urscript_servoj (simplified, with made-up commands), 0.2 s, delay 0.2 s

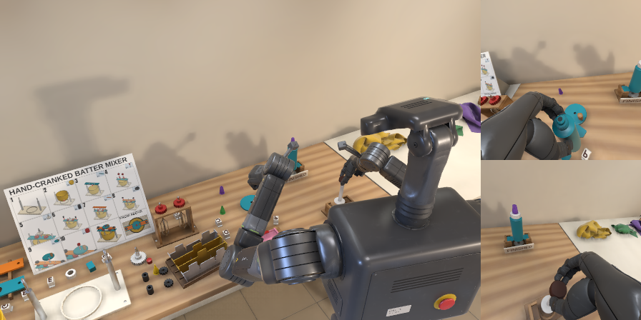R joints 42 26 -41 108 19 -92 80, 528 -123 159, 15 34 -93, 87 -48 -3, 26, tips 15 26 125, 24 66 125, 6 67 125, -10 42 56, -22 42 51. L joints 36 18 -29 111 5 -103 75, 526 159 183, 23 -27 -93, -76 -65 0, 33, tips 15 -22 124, 23 -71 126, 6 -69 125, -10 -43 56, -22 -42 51. Torso joints 377. Base. Camera -512 410 1059, 80 -12 -58, -18 -98 -4
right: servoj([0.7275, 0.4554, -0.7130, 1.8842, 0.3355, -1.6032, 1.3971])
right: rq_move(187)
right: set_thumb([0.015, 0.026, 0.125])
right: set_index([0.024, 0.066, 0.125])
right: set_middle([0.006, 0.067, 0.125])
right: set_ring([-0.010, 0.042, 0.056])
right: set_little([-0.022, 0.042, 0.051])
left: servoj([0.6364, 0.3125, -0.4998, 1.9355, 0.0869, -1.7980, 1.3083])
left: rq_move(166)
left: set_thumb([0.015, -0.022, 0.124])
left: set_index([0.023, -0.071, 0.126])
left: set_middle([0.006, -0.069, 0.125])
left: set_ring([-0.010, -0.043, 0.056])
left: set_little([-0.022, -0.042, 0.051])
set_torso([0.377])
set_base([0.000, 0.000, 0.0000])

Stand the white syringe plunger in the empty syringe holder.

right: servoj([0.7284, 0.4361, -0.6808, 1.7550, 0.4302, -1.5643, 1.3475])
right: rq_move(226)
right: set_thumb([0.017, 0.048, 0.118])
right: set_index([0.022, 0.056, 0.121])
right: set_middle([0.006, 0.057, 0.121])
right: set_ring([-0.010, 0.043, 0.056])
right: set_little([-0.021, 0.041, 0.051])
left: servoj([0.6362, 0.3127, -0.4995, 1.9364, 0.0870, -1.7986, 1.3084])
left: rq_move(206)
left: set_thumb([0.017, -0.043, 0.119])
left: set_index([0.022, -0.059, 0.123])
left: set_middle([0.006, -0.061, 0.122])
left: set_little([-0.021, -0.041, 0.052])
